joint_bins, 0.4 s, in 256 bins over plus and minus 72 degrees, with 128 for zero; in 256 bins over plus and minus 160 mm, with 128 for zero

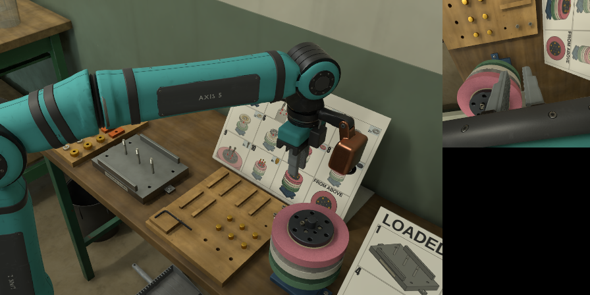R joints 47 2 89 0 89 57, 479 -450 1043, 0 0 -100, 97 -23 0, 20. Base. Camera -211 -608 1644, 70 34 -62, 44 -90 0

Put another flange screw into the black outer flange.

123 131 141 128 112 131 46 128 128 128
